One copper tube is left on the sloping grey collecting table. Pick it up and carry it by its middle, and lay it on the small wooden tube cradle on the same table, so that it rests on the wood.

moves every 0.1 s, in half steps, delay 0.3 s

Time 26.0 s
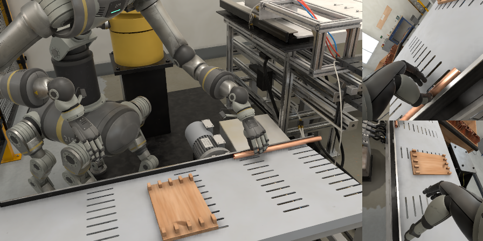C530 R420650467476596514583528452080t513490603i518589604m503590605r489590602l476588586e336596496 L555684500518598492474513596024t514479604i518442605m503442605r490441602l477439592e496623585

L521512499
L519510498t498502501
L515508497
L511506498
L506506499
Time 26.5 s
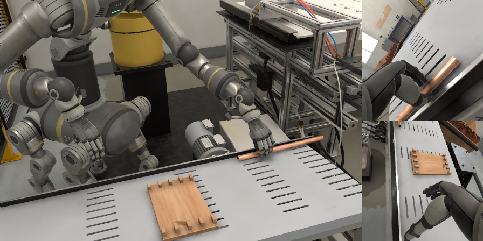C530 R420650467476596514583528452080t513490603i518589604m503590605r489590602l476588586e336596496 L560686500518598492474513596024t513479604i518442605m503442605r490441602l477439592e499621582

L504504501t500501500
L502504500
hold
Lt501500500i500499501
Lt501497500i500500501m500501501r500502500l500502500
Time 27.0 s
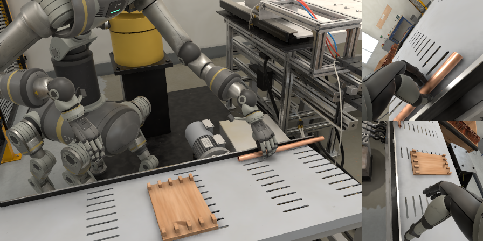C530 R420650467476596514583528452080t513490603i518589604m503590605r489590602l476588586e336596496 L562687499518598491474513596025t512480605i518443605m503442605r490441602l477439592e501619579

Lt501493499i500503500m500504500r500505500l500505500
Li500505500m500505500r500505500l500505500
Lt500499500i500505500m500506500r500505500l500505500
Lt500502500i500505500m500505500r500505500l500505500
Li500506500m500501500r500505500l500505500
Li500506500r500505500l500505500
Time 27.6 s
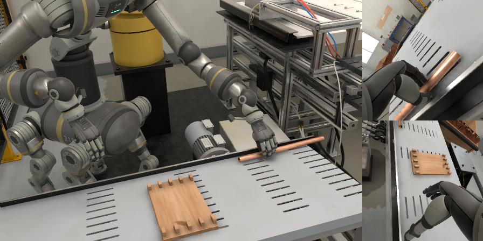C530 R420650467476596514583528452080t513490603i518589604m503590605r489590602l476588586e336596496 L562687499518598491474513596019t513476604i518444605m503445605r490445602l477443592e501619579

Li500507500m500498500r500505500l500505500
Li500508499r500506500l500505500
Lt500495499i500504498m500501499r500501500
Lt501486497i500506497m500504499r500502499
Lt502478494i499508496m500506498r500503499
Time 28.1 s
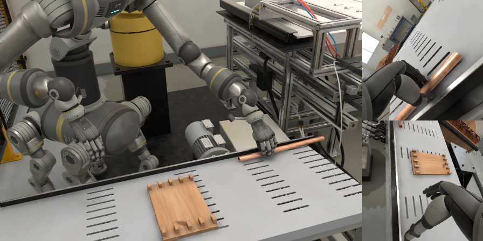C530 R420650467476596514583528452080t513490603i518589604m503590605r489590602l476588586e336596496 L562687499518598491474514596018t513479605i518449606m503447605r489452603l477450592e501619579

Lt502478493i499511496m500505498
Li499512496m500504499r501504498
L498506501r501505498
L492506500
L484506498r501504498
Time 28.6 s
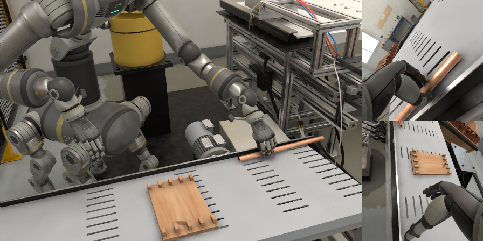C530 R420650467476596514583528452080t513490603i518589604m503590605r489590602l476588586e336596496 L562687499518598491474513596014t513477604i518451605m503450604r489453603l477454592e501619579

L472506495
L461506491
L448506487
L436506484
L426506482
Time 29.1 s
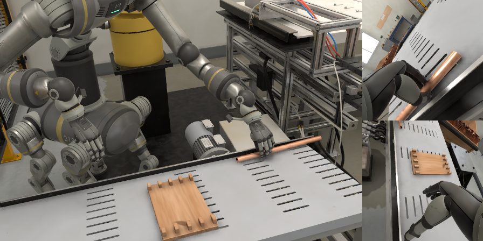C530 R420650467476596514583528452080t513490603i518589604m503590605r489590602l476588586e336596496 L559687499518598491474513596014t513477604i518451606m503450605r490453602l477454592e499620580

L422506481
L430506483
L442506486
L457506490
L470506495
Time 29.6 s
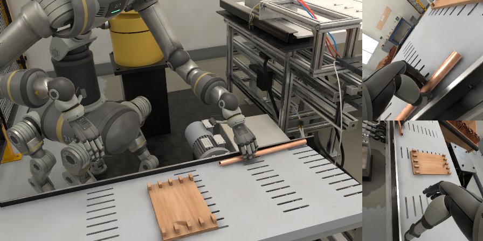C530 R420650467476596514583528452080t513490603i518589604m503590605r489590602l476588586e336596496 L543687494519598491474513596014t513477604i518451606m503451605r490453602l477454592e488627583

L484506498
hold
hold
L500500500500500500500
hold
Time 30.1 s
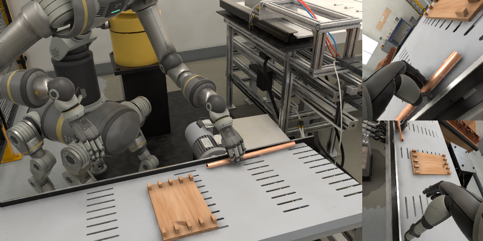C530 R420650467476596514583528452080t513490603i518589604m503590605r489590602l476588586e336596496 L534687492518598491474513596014t513477604i518451606m503451605r490453602l477454592e482629583

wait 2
L500502500t500488497i499507498m500502499r500502499
L498504500t500498500i500501500m500501500r500501500
L496504499501500502500t500501500i500499500m500499500r500499500l500499500
hold
Lt500500499i500498500m500498500r500498500l500498500
Lm500498500r500498500l500498500
Lt500503500i500495500m500495500r500496500l500495500
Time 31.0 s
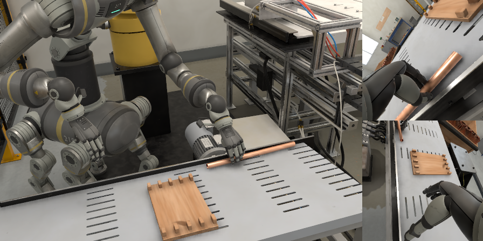C530 R420650467476596514583528452080t513490603i518589604m503590605r489590602l476588586e336596496 L534687492518598491474513596016t513479605i518450606m503450605r490453602l477454592e482629583

Lt500504500i500489500m500494500r500492500l500492500
L498504500i501488499m500494500r500491500l500492500
Lt500501500i501489499l500492500
Li501493499l500494500
Lt501499500i500494500
Lt500498500i500501501
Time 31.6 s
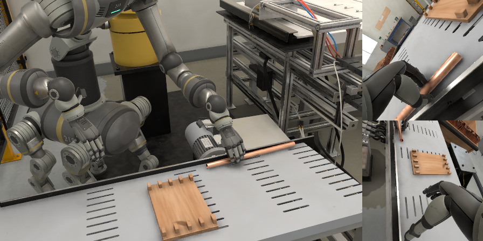C530 R420650467476596514583528452080t513490603i518589604m503590605r489590602l476588586e336596496 L533687491518598492474513596026t512482604i517443605m503443605r490445602l477446592e482629583

Li499503501
hold
L500504502i500504500
Li500501500
Lt501492499i500504500m500502500
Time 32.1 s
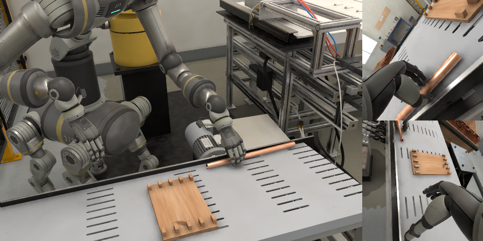C530 R420650467476596514583528452080t513490603i518589604m503590605r489590602l476588586e336596496 L533687491517598492474513596028t512480604i518436605m503442605r490441602l477440592e482629583

Lt502485496i500507499m500504499
Lt502481495i500510498m500505499r500504500l500503500
Lt500506501i500503500m500499500r500500499l499500500
Lt499511503m500498501
L503502503t499513503i500500501r500498500l500499500
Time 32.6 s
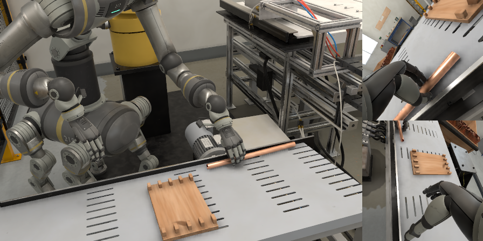C530 R420650467476596514583528452080t513490603i518589604m503590605r489590602l476588586e336596496 L533687491518598491474513596020t513474603i517440605m503443605r490441602l477440592e482629583

L509502504t499506501
L517502504500502502500t500500499
L531502508499502506500
L545502511498500510500t500498499i500499500
L556500516497500512500t500499500
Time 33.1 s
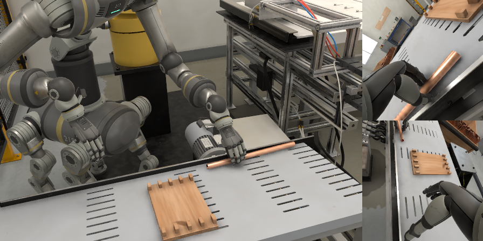C530 R420650467476596514583528452080t513490603i518589604m503590605r489590602l476588586e336596496 L534687492517598491474513596027t512481605i518443605m503442606r490441602l477440592e482629583

L562500515497502512500i500498500
L560500515497502512500i500499500
L551498512498502510500
L535498508499500506500
L519498505499500504500
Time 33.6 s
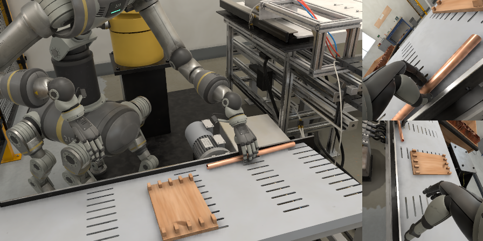C530 R420650467476596514583528452080t513490603i518589604m503590605r489590602l476588586e336596496 L546687495509599489475513596025t513480604i518442605m503442606r490441602l477440592e494624582

L508500502
hold
hold
hold
hold
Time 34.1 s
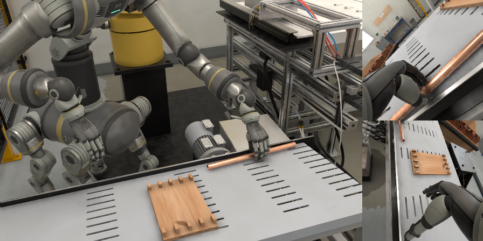C530 R420650467476596514583528452080t513490603i518589604m503590605r489590602l476588586e336596496 L554687497503599487475513596026t513480605i518442605m503442606r490441602l477440592e500620579

hold
L498502500
hold
hold
hold
Lt500497500i500503500m500504500r500503500l500503500
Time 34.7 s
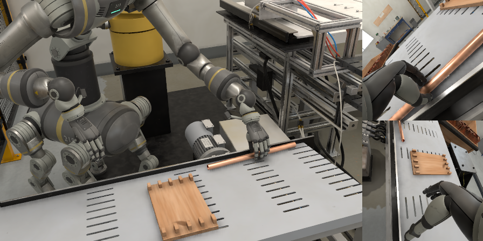C530 R420650467476596514583528452080t513490603i518589604m503590605r489590602l476588586e336596496 L554687497503599488475513596026t513480605i518442605m503442606r490441602l477440592e500620579

Lt500495500i500505500m500506500r500505500l500505500
Lt500495500i500505500r500505500l500505500
Lt500501500i500506500m500506500r500505500l500505500
Li500506500m500506500r500505500l500505500
Li500501500m500504500r500505500l500505500
Lt501490498i500501499m500501499r500506500l500505500
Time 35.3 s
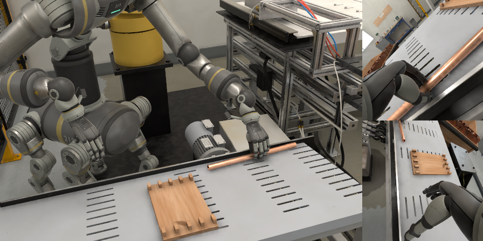C530 R420650467476596514583528452080t513490603i518589604m503590605r489590602l476588586e336596496 L554687497503599488475513596017t513476605i518446606m503447606r490446602l477445592e500620579

Lt501481495i500503498m500501498
Lt502476492i499509496m500503497
Lt501480493i499510496r500505498
Li499512496m501506497r501506497l500501500
Lt501482494m501506498
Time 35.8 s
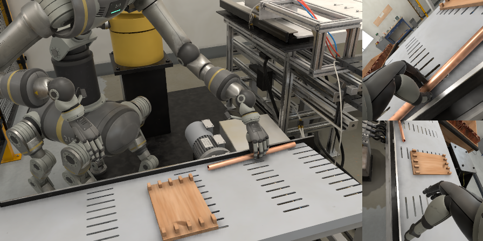C530 R420650467476596514583528452080t513490603i518589604m503590605r489590602l476588586e336596496 L554687497503599488475513596015t513476604i518448605m503449606r489451603l477451592e500620579

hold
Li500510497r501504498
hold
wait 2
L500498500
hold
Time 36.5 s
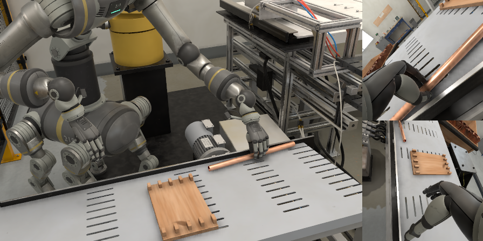C530 R420650467476596514583528452080t513490603i518589604m503590605r489590602l476588586e336596496 L554687497503599488475513596014t513475604i517449605m503450605r490451602l477453592e500620579

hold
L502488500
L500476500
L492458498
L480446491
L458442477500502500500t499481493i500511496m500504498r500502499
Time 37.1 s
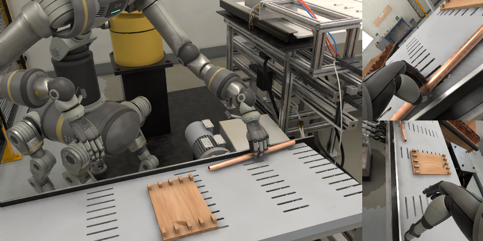C530 R420650467476596514583528452080t513490603i518589604m503590605r489590602l476588586e336596496 L554685497503599487475513596014t513475604i517448605m503450605r490452602l477453592e500620580

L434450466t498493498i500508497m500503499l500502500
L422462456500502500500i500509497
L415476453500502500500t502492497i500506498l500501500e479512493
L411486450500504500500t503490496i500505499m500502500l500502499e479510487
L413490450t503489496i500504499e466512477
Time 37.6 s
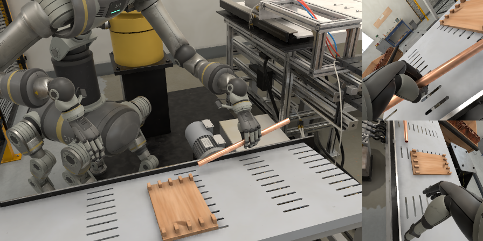C530 R420650467476596514583528452080t513490603i518589604m503590605r489590602l476588586e336596496 L543672491503599488476513596000t512463601i517455603m504455603r490454601l477453592e497623585

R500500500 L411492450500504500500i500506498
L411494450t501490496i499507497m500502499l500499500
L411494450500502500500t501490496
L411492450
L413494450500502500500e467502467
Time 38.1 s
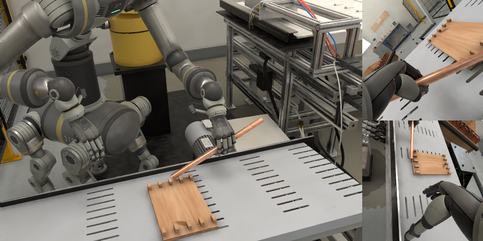C530 R420650467476596514583528452080t513490603i518589604m503590605r489590602l476588586e336596496 L519668477503599488479513597000t513462601i518455604m504456604r490454601l477455591e488626580

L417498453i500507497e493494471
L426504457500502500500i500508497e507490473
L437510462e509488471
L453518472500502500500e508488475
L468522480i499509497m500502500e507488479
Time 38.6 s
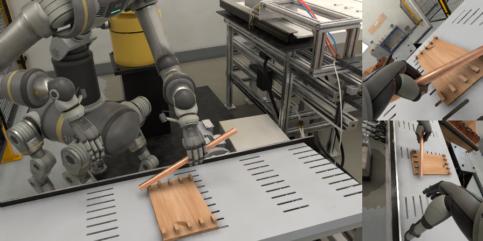C530 R420650467476596514583528452080t513490603i518589604m503590605r489590602l476588586e336596496 L496667464503599488481513597000t513461601i517455604m503457603r490454601l477454591e479627570

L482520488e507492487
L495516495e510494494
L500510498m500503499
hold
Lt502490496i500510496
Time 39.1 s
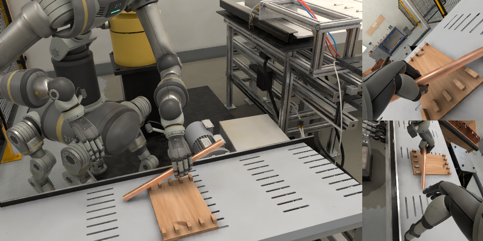C530 R420650467476596514583528452080t513490603i518589604m503590605r489590602l476588586e336596496 L486673457503599488482512598000t512461601i517455605m503457604r490454601l477454591e481624564

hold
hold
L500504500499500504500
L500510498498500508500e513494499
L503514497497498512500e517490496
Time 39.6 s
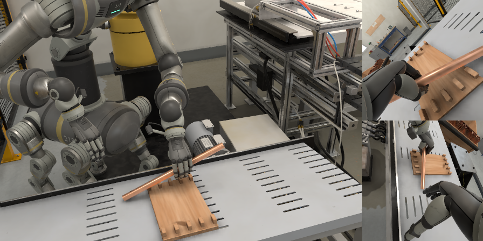C530 R420650467476596514583528452080t513490603i518589604m503590605r489590602l476588586e336596496 L486673457503599488482513598000t512462602i517455605m503458604r490454601l477454591e482624563

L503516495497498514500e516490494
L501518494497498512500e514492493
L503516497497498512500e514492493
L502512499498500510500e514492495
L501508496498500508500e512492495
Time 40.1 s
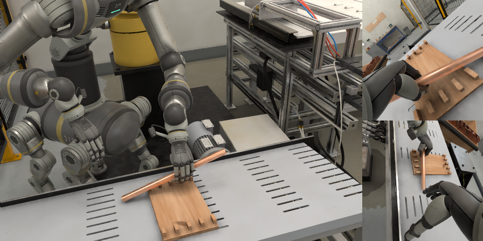C530 R420650467476596514583528452080t513490603i518589604m503590605r489590602l476588586e336596496 L486677456494599486480513597000t512462602i517455605m503458604r490454601l477454591e485622563

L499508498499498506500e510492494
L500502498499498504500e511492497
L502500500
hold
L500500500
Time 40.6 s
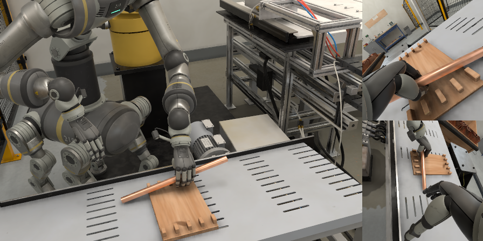C530 R420650467476596514583528452080t513490603i518589604m503590605r489590602l476588586e336596496 L486680455487598484477513597000t512462602i517455605m503458604r490454601l477454591e488620561

hold
Lt502492497i500507497
Lt501497499i500502499m500501500
Lt500501500i500499500m500499500e509496498
Lr500499500l500499500
Lt500501500i500499500m500498500r500498500l500498500
Lt500501500
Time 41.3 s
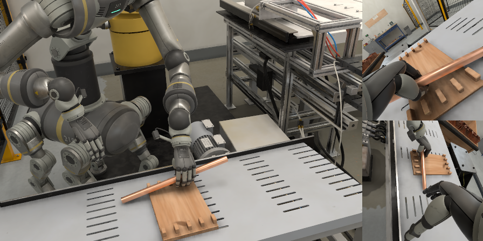C530 R420650467476596514583528452080t513490603i518589604m503590605r489590602l476588586e336596496 L487680455487598484477513596000t513462602i517455605m503458604r490454601l477454591e489619561

Lt500503500i500497500m500497500r500496500l500496500
Lt500509501i500493500m500491501r500493501l499491500
Lt500516501i500487500m500487501r500490501l499489500
Lt501520501i500485499m500486501r500489501l499489500
Lt501518500i500488499l500492500
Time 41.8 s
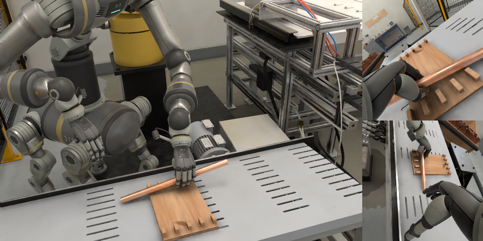C530 R420650467476596514583528452080t513490603i518589604m503590605r489590602l476588586e336596496 L486680455487598484477513597000t512466602i517452605m503456604r490452601l477452591e490619561

Lt500507500i500497500m500495500
Lt500498501i500502501
Lt500494501i500504501
Le509494498
L500500502
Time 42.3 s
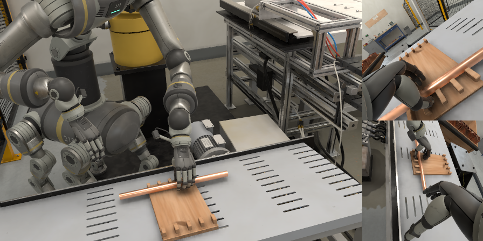C530 R420650467476596514583528452080t513490603i518589604m503590605r489590602l476588586e336596496 L486680455487598484477513596038t513488604i517435604m503440605r490439602l477438591e490619561

Le513492499
hold
hold
hold
Le507496498
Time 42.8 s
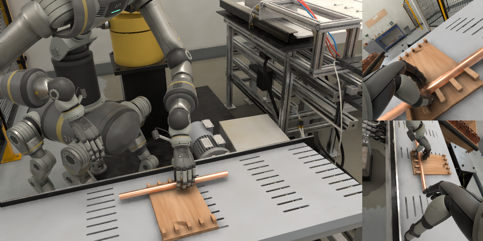C530 R420650467476596514583528452080t513490603i518589604m503590605r489590602l476588586e336596496 L486680456487598484477513597030t513482605i517439605m503439605r490439602l477437591e492618560

hold
hold
Rt500502501i500498501m500498500r500498500l500499501 L500488502
Rt500505501i500495501m500495500r500495500l500496502 L499476504
Rt500508501i500492501m500492500r500492500l500494503 L501472504
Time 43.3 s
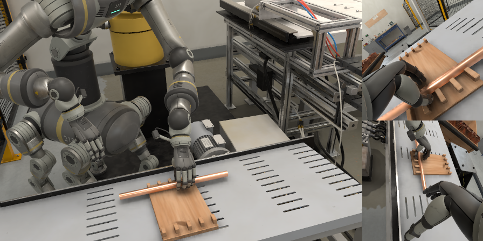C530 R420650467476596514583528452080t513490603i518589604m503590605r489590602l476588586e336596496 L486680456487598484477513597030t513482605i517439605m503439605r490439602l477437591e493617560

Rt500510500i500490500m500490500r500490500l500493504 L501470504
R509502498498504500500t500511500i500490500m500489500r500489500 L503458511
R519504496497508497500t500511500i500490500m500488500r500489500l501494503 L509444521
R532506495495514497500t500511500i500489500m500488500r500489500l501493502 L520436538500500498500
R545508494491520494500t500511500i500489500m500488500r500489500l501490502 L528436556501500496500e548488557
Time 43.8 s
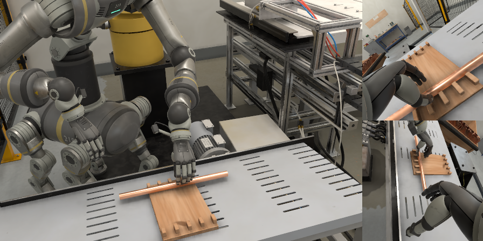C530 R420650467476596514583528452071t513498605i518580605m503582605r490582602l476582589e336596496 L486674457487598484477513596030t513482605i517439605m503439605r490439602l477437591e495617563

R560510492488526491500t500511500i500489500m500489500r500489500l500490501 L536444571501498496500e551484568
R568510490486530490500t500504500i500498500m500499500r500494500l499492499 L541452578503498495500
R573512489486532490500t501517497i500491499m500496499r500495500l499493498 L544462581503498495500
R575512489486532490500t500499500i500498500m500498500r500498500l499507499 L546468583501498494500
R575512489486532490500t500501500i500497500m500495500r500498500l500505500 L545470585501498496500
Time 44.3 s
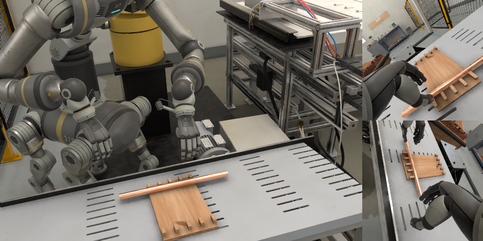C530 R430652465483598511576520438038t513514604i518564605m503564605r490565602l478569593e345608500 L492658469490598484477513596030t513482605i517439605m503439605r490439602l477437591e506614576

R575512489484532490500t500504500i500496500m500498500l500501500 L545470585501500496500
R579516490484532488500t502522494i500489497m500495498r500499500l500493499e576540508 L548470584501500494500e529462583
R583520489486532488500t500499500i500499500m500499500l500500499e571530480 L548472584503498495500e525458582
R586528486486530490500t499494501i500504500l500496500e573526462 L544472583503498495500e519456581
R587536488488528491500t499487503i500507502m500502501e578522466 L544472581501498494500e513454581
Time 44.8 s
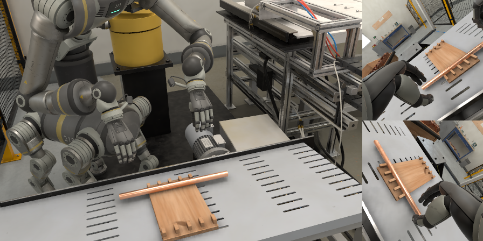C530 R451655462494600501554504416027t513520604i518559605m503560605r490560602l477568592e368626509 L505649492495599485476513596030t513482605i517439605m503439605r490439602l477437591e514609599

R579540488489520493500e570516466 L540476572501498494500
R568542490493514494500e560510471 L534478562
R552540490497508497500e546504472 L527482552500498498500
R539532493499504498500e534500471 L523486541501498496500
R524524494e522500479 L516490529
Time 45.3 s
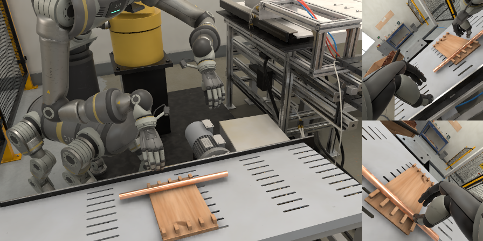C530 R475664459502599490530490405026t513520604i518559606m503559605r490560602l477562592e389633501 L517641515501599487475513596030t513482605i517439605m503439605r490439602l477437591e519597621

R515518496500500500500 L510494517
L504498507
hold
R500500500
hold
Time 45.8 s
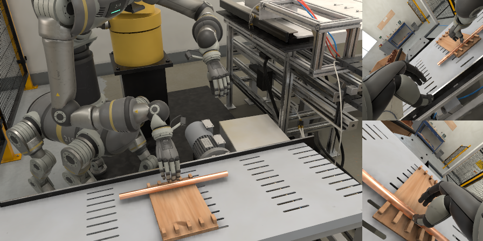C530 R484672457503599488526487404027t513520604i518559606m503559605r490560602l477562592e397633496 L522638525503599487474513596030t513482605i517439605m503439605r490439602l477437591e518590631

R500502500 L500500500
R498510501
R498520501500502500500
R498526500
R500528498500502500500
R500526498
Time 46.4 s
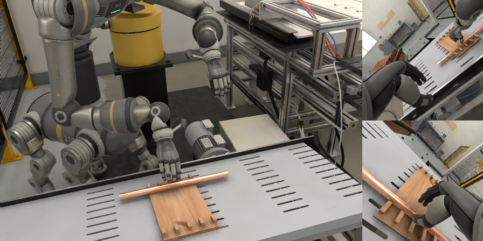C530 R484674457503599488526487404027t513520604i518559606m503559605r490560602l477562592e397633496 L522637525503599487474513596030t513482605i517439605m503439605r490439602l477437591e518590631

R501520496
R500514498
R500510498
hold
hold
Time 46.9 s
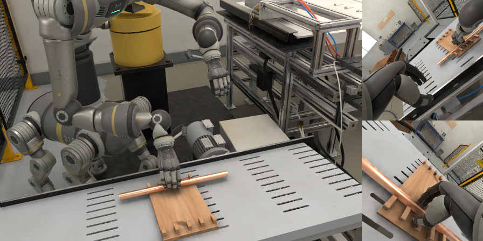C530 R484680456503599488524487404027t513520604i518559606m503559605r490560602l477562592e398633497 L522637525503599487474513596030t513482605i517439605m503439605r490439602l477437591e518590631

hold
Rt500504500i500495500m500497500r500496500l500496500
Rt500505500i500493500m500495500r500495500l500495500
Rt500505500r500495500l500495500
Rt500504500i500493499m500495500r500495500l500495500
Rt500502500m500495500r500495500l500494500
Rt500499500i500498499m500495500r500495500l500494500
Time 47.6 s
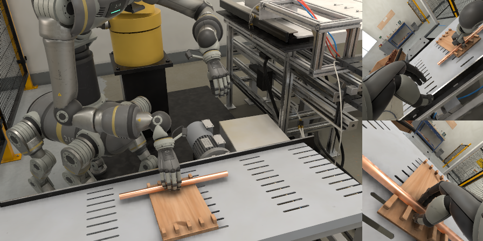C530 R485681456503599488524487404021t513522605i518555606m503557605r490557602l476559592e398633497 L522638525503599487474513596030t513482605i517439605m503439605r490439602l477437591e518590631

Rm500495500r500499500l501494500
Rt500508498i500497499m500500499r500499499
Rt501516496i500494499m500500499r500498499
Rt502521493i499491497m500498498
Rt502518494
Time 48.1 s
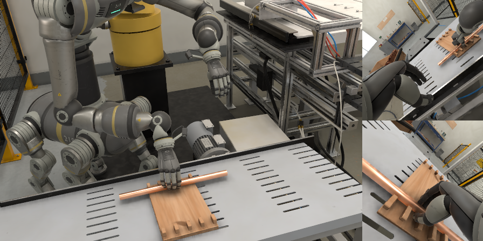C530 R484681456503599488525487404017t513522605i518551605m503551606r489551603l476550592e398633497 L522638525503599487474513596030t513482605i517439605m503439605r490439602l477437591e518590631

Ri499489496m500495498l500499500
R500500500t501516495
hold
hold
R500488500
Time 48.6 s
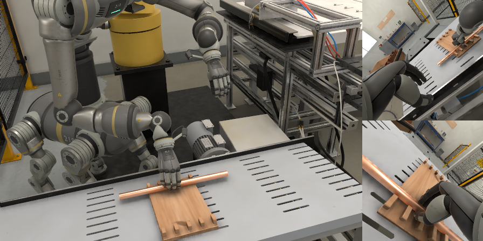C530 R484681456503599488525487404014t513525604i517551605m503552605r489552603l477548592e398633497 L522637525503599487474513596030t513482605i517439605m503439605r490439602l477437591e518590631

R500474498500498500500
R501454496500492500500
R501444496500486502500e486494474
R503450495499476504500
R504464491499468504500
R503480486499466504500
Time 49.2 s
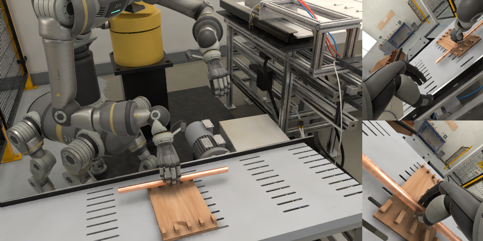C530 R485674456503599488529487405014t513525604i517551605m503552605r489551602l477547592e397633496 L522638525503599487474513596030t513482605i517439605m503439605r490439602l477437591e518590631

R504490484499464504500
R506494485499464504500
R505494487499464504500
R503494486499464504500
R504496484499464504500e483470442
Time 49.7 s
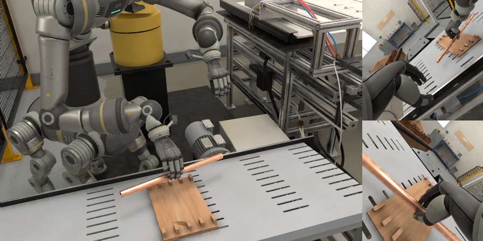C530 R486667453503599487557488418014t513525604i517551605m503552605r489551602l477547592e392630485 L522638525503599487474513596030t513482605i517439605m503439605r490439602l477437591e518590631

R504496484499464504500
R503496486501464506500
R503496486501464506500
R505496487499464504500
R506494485499464504500
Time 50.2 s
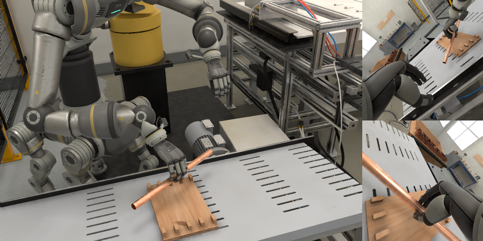C530 R487666449503599487581490443014t513525604i517551605m503552605r489551602l477547592e387623470 L522638525503599487474513596030t513482605i517439605m503439605r490439602l477437591e518590631

R503494486499464504500
R504494484499466504500
R503496486499466504500
R503496486499464504500
R503496486499464504500
